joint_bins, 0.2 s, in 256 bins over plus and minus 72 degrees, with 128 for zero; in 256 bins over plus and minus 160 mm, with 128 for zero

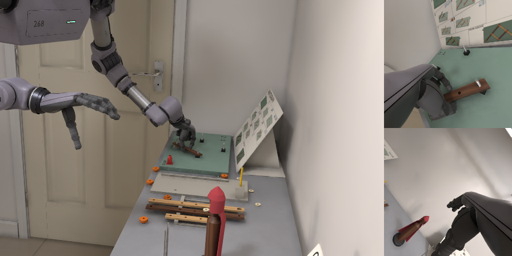R joints -35 30 140 -161 20 168, 351 -149 346, 70 8 -71, 60 48 64, 96, tips 15 -12 123, 26 105 124, 5 106 125, -16 106 122, -40 102 103. L joints -30 33 83 -10 -57 106, 205 598 39, 0 1 -100, -11 -99 -1, 16, tips 15 -25 124, 22 -68 125, 5 -44 69, -11 -40 63, -27 -39 56. Torso joints 579. Base. Camera 1010 -917 690, -44 84 -31, 88 48 6

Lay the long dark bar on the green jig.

128 128 128 128 128 127 255 128 128 128 128 128 128 128 128 128 128 128 128 128 128 128 124 132 136 131 123 130 43 128 128 128 128 127 128 128 128 129 128 128 129 128 128 129 128 128 128 128
